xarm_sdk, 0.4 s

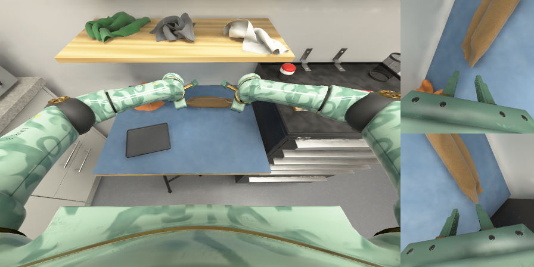R 600 -169 899, 50 0 -87, 82 -33 47, 40. L 628 96 892, 54 -1 -84, -81 -28 -52, 37. Base. Head 0 58. Camera 128 0 1381, 53 0 -85, 0 -100 0
right.set_servo_cartesian([599.6, -169.1, 898.8, 151.4, -9.5, 73.2])
right.set_gripper_position(307)
left.set_servo_cartesian([628.3, 95.9, 891.8, -148.3, -8.9, -76.5])
left.set_gripper_position(289)
base.move(0.0, 0.0, 0.0)
head.move(-0.1, 58.0)

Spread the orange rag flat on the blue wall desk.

right.set_servo_cartesian([575.8, -169.4, 905.7, 155.3, -13.1, 63.1])
right.set_gripper_position(284)
left.set_servo_cartesian([627.0, 117.6, 893.0, -149.8, -15.3, -66.0])
base.move(-0.1, 0.0, 0.0)
